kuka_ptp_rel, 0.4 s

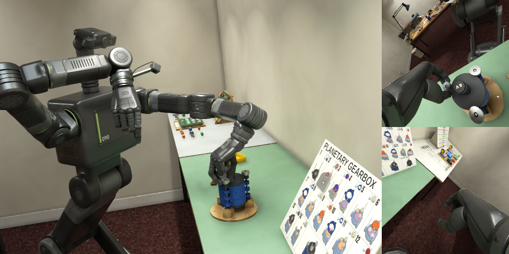R joints 143 45 -112 116 -88 102 -74, 415 -241 353, 0 0 -100, 70 -71 0, 21, tips 15 22 124, 15 72 126, 6 44 74, -10 40 66, -22 39 59. L joints 88 1 -82 34 118 -100 -103, 531 9 138, 0 0 -100, 74 67 0, 19, tips 16 -29 124, 24 -61 125, 6 -64 125, -10 -43 56, -22 -42 51. Torso joints 292. Base. Camera 1139 -1040 628, -55 80 -24, 84 53 -12

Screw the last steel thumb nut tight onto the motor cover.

R: PTP_REL {A1 -0.17, A2 -0.05, A3 -0.08, A4 0.13, A5 -0.10, A6 -0.11, A7 0.20}
L: PTP_REL {A1 -1.79, A2 13.36, A3 0.13, A4 23.42, A5 -0.84, A6 20.46, A7 30.43}
L: GRIP(22.2)
L: SET_thumb({thumb_x 3.4, thumb_y 11.4, thumb_z 3.0})
L: SET_index({index_x 1.3, index_y -6.5, index_z 1.4})
L: SET_middle({middle_x 0.3, middle_y -7.2, middle_z 1.6})
SET_torso({t1 1.4})
